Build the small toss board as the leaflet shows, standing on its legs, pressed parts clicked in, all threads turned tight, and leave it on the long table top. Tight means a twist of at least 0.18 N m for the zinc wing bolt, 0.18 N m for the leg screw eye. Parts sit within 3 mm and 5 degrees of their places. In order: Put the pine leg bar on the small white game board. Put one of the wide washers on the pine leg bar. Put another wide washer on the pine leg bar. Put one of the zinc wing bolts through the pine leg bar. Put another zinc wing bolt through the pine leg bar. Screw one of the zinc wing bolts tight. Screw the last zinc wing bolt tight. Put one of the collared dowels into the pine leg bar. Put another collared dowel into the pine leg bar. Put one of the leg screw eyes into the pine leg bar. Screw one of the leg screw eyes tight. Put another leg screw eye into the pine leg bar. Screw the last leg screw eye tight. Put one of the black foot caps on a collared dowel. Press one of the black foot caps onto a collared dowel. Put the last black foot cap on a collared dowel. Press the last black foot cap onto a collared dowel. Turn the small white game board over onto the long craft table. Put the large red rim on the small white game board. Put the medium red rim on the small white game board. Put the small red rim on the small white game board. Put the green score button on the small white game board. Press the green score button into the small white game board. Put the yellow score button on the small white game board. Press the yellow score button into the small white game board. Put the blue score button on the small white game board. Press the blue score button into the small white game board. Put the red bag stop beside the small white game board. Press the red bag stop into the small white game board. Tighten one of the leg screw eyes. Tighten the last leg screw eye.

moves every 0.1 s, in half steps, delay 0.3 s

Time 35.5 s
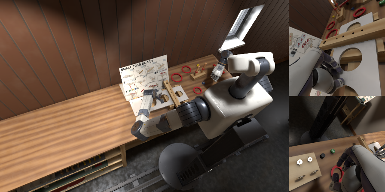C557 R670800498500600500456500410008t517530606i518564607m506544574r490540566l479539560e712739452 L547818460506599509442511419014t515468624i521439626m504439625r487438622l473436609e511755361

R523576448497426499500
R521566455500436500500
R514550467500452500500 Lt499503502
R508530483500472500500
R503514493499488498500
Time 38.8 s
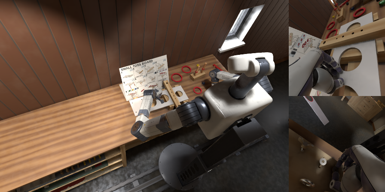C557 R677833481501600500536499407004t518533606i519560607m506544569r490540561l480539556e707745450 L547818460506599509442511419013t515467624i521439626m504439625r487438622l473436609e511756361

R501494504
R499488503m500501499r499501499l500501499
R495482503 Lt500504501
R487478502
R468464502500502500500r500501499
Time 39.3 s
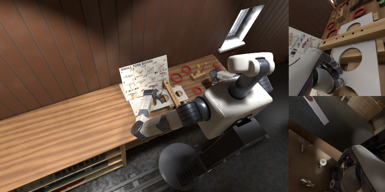C557 R677832481501600500536499407004t518533606i519560608m506544565r491541559l479541553e707745450 L547818461506599509442511419014t515468624i521439626m504439625r487438622l473436609e511756361

R441448501t500502499i500498499m500500501r500501500l500499501e492488517
R416438503500504500500m500500502r500500501e482482534
R403436502498504501500r500499502l500499502e469478544
R393450501498504501500m500499502e454484547
R385470500500506500500e436500540
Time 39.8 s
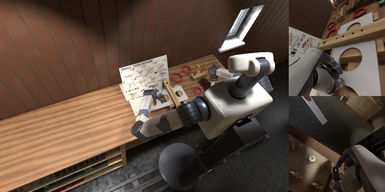C557 R669822481501600500535500406005t518533606i518560608m506545565r490542558l478541553e708743451 L547818461506599509442511419014t515468624i521439626m504439625r487438622l473436609e511756361

R377488500500506500500i500497499
R375498499498506501500
R373502500498506501500r500500501
R371502501500506500500
R373502500500504500500
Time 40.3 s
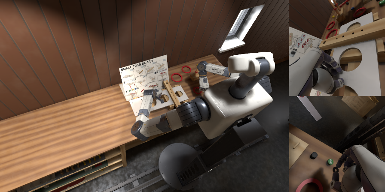C557 R640813481500600500530500405004t518533606i518560608m506543568r490541560l478540554e694742461 L547818461506599509442511419014t515468624i521439626m504439625r487438622l473436609e511756361

R372502498500504500500
R375502499500506500500
R375502499500506500500e379476506
R376502501501506502500i501496498e374466502 Lt499503501
R381502502t500503499r500500499e368460489
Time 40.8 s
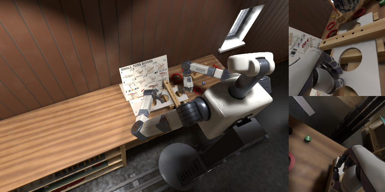C557 R607813480501600499526499403004t518533606i518560608m506543568r490541560l478540555e666746464 L547818461506599509442511419014t515468624i521439626m504439625r487438622l473436609e512756361

R394502499500504500500t500504499i501495498m500501499l501500499e368454475
R418502499m500501498r500501498e382450470
R447502504l500501498e412458472
R477502505501502502500i501496498m500500498r500501498e457478485 Lt499503502
R493502504t501503498i501497498m501500500r500500499e491494497
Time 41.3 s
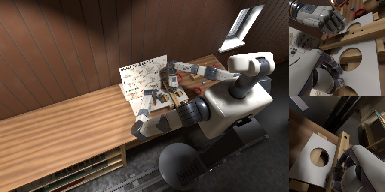C557 R578813479501600499521499402004t517532607i518560608m506544567r490541560l479540554e632737462 L547818460506599509442511419014t515468624i521439626m504439625r487438622l473436609e512755361

Ri500497498m500500501r500500501l501499501e503502501
Rm500500502l501499502 L502520499t499504501
Rr500500502
hold
hold
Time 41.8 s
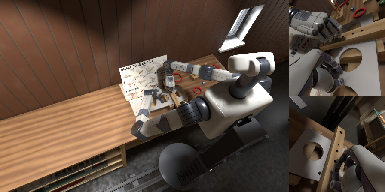C557 R573813480500600500520500402005t518532607i518560608m507544566r490542559l479540553e620731459 L547818461506599509442511419014t515468625i521439626m504439625r487438622l473436609e511755361

Lt499504500
R499504503
hold
hold
hold
R498504501
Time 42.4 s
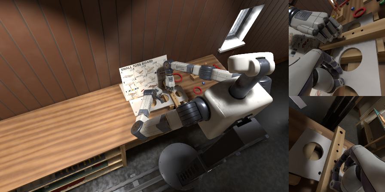C557 R573813480500600500520500402004t518532607i518560608m506544567r490542560l479540554e621732459 L547818461506599509442511419014t515468625i521439626m504439625r487438622l473436609e512755361

R498508501
R498512504
R498512504 Lt498503500
R498510501
Rt500502499i501498499m500500501 Lt498503501
Rt500501500i500499500
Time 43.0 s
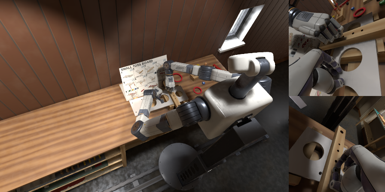C557 R573815479500600500520500402004t518532607i518560608m506544567r490542560l479540554e618731457 L547818461506599509442511419014t515468624i521439626m504439625r487438622l473436609e512755361

R499504503t500499500i500501500m500500499
Rt500496501i499503500m500500499
Rt500496500i499504500
Rt500498500i500504500m500500503r500500502l500500502
Rt500500499m500499504
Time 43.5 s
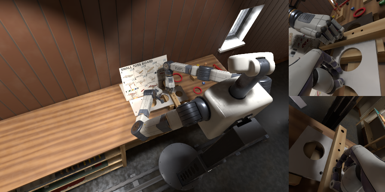C557 R574816479500600500520500402005t518532607i518560608m506544567r490542560l479540554e616730456 L547818460506599509442511419014t515468624i521439626m504439625r487438622l473436609e512755361

Ri500501500m500499504
Rm500500504r500500502l500500502
Lt499503501
Rm500500502r500500502l500500502
Rm500500501
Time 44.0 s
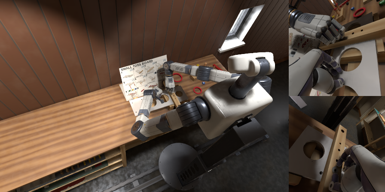C557 R573816479500600500520500402010t518529606i518565608m506543570r490542562l479540556e615730456 L547818460506599509442511419014t515468624i521439626m504439625r487438622l473436609e512755361

Rm500500501r500499501
Rr500499501l500499501
R498500504
R498496504r500499501e514506510
R503490505e549516530
R521484506l501500500e580524545
R552486506499498498500t500501500i500499500e607526554
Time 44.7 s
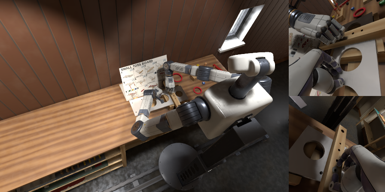C557 R573816479500600500520500402010t518529606i518565608m506544574r490541565l478539559e615730456 L547818460506599509442511419014t515468624i521439626m504439625r487438622l473436609e512755361

R584492507500496500500e631526553
R608500508498496501500
R620502507498496501500
R626500510497494499500
R628500509497494499500
